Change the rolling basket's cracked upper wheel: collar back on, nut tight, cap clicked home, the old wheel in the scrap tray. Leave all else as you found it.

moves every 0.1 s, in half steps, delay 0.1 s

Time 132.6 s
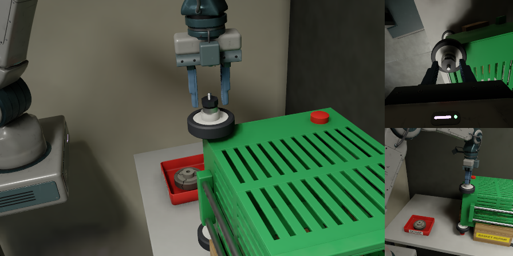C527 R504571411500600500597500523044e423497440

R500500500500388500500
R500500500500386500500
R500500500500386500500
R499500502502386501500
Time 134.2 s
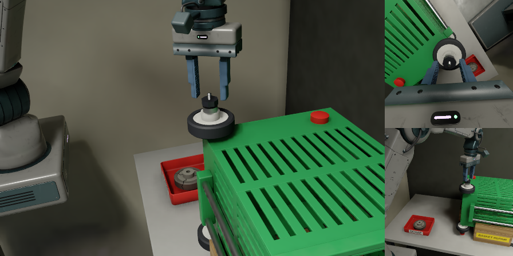C527 R505565411500600499405500532044e419498430

R535470502489478496500
R547492504485470495500
R553502506483466495500
R553506506481466494500
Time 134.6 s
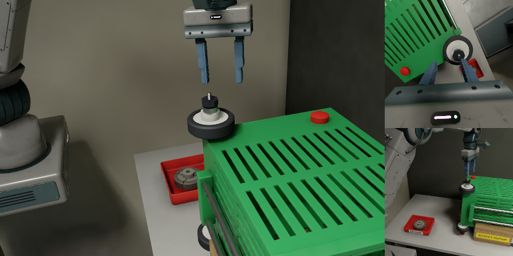C527 R513561411504599491401505513050e424500431

R553506506481466494500
R555508506481464494500
R555506504481464494500
R553508504481464494500
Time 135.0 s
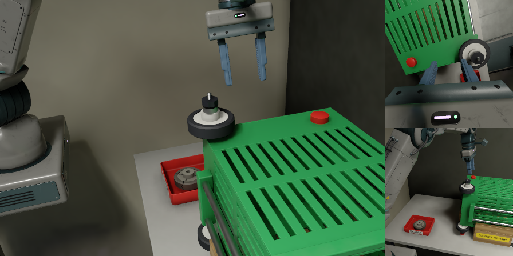C527 R524563412511597479401509488050e430503432

R555506506483466493500
R555506506483466493500
R555506506481466494500
R555506506481464494500
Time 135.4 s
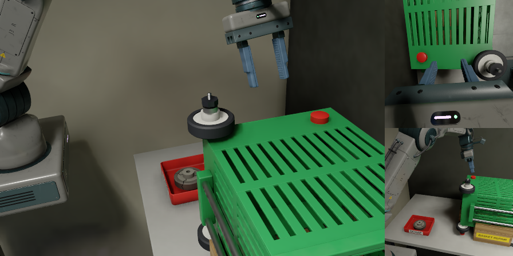C527 R535564414521593471407510464050e434506434

R555506506481464494500
R555506506483464493500
R555506506483466495500
R556506509481466494500e520518496
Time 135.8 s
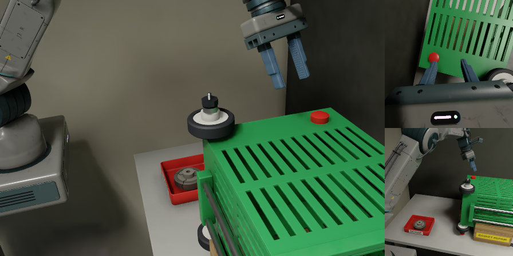C527 R546565415532589467419507441050e439509434

R556510509481464494500e520520496
R554522508483466493500
R548538506485468493500
R537546507489476496500
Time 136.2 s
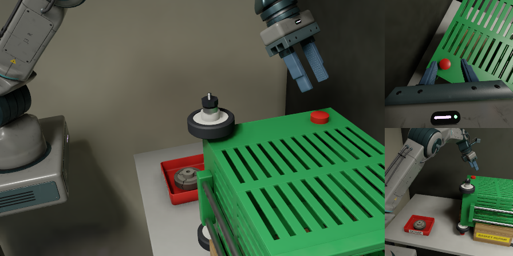C527 R556569417544583465435502424050e443513434

R520544502492486498500
R508530500
R500516500
hold
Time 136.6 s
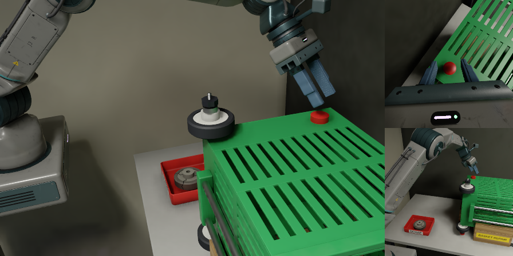C527 R559576417547581465440500420050e445515433

hold
hold
R498508499
R498518499
R498530499
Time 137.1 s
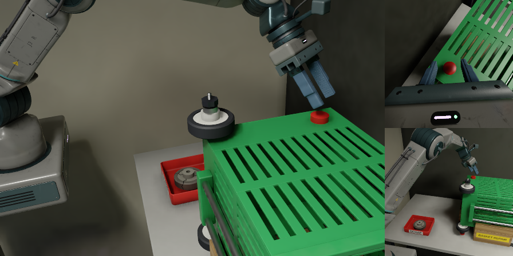C527 R559577417547581465440500420050e445515433

R499534502
R499534502
R499526502
R500514500
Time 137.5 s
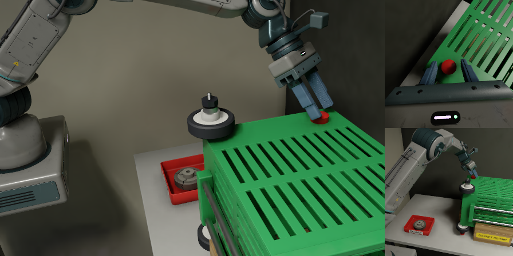C527 R559583417547581465440500420050e446516433

hold
hold
R500498500500500500460
R500500500500500500460
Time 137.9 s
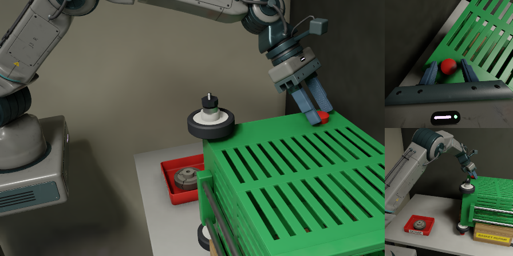C527 R559585417547581465440500420050e446516433

R500500500500500500460
R500500500500500500490
R500500500500500500490
R500500500500500500490
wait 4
R500486500
R496468499
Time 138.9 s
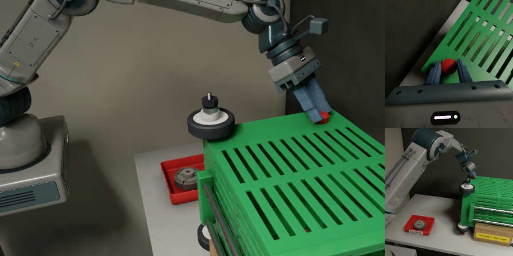C527 R559584417547581465440500420033e446516433

R486440498
R470422495500502500500
R442418492500504500500
R416430489500506500500
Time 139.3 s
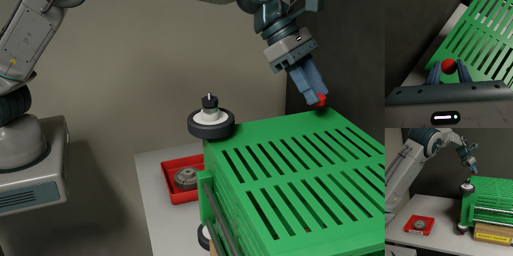C527 R553570416546581465439500420033e439509434

R396448485500508500500
R388464484500510500500
R384474483501510503500
R382474482501508503500
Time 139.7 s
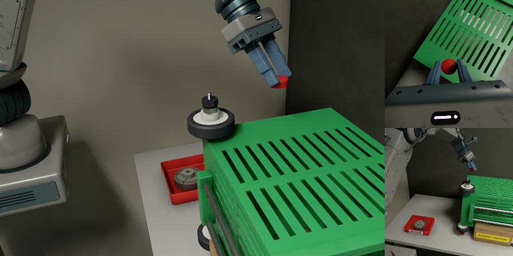C527 R532562413545581462435500424033e419496437

R384472483499508502500
R390476485500508500500
R409490489500508500500
R434506490
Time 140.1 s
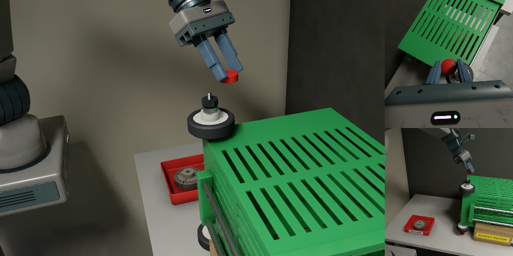C527 R510558410543581460431500428033e400488444

R466522494
R487528496501502502500
R498520499
hold
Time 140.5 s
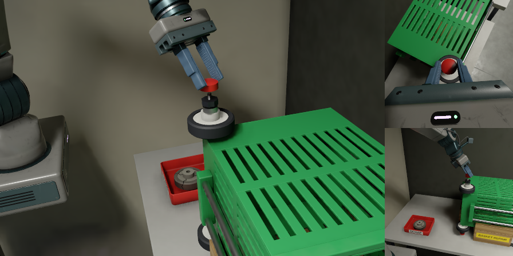C527 R505562409541582459430500429033e398487446

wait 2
R500500500
R500502500
R499506502
R501510503
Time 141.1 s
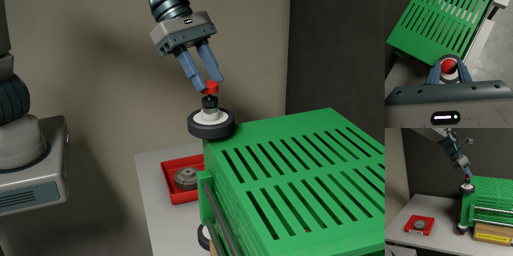C527 R505562410541582459430500429033e398487446

R502510501
R500510500
R500508500
R500506500
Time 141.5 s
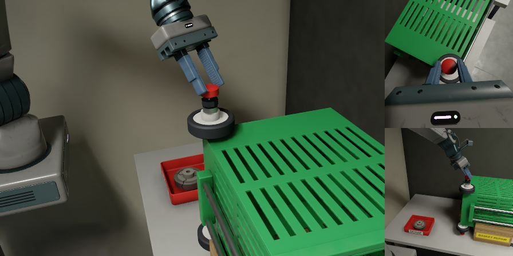C527 R505564410541582459430500429033e399487445

hold
hold
R500500500
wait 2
R500504500
R500508500
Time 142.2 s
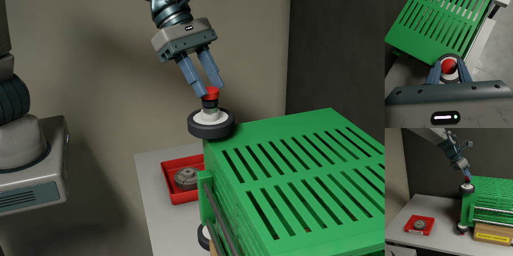C527 R506565410541582459430500429033e399487445

R500512500
R500516500500500500500
R500520500
R500524500
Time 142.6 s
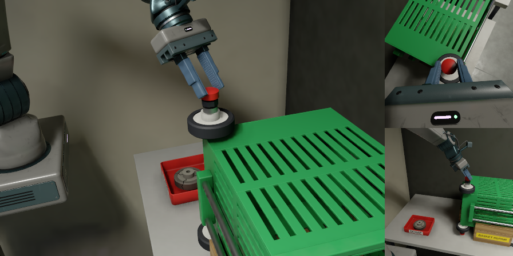C527 R505565410542581459430500429033e399487445

hold
hold
R502514499
R502508499
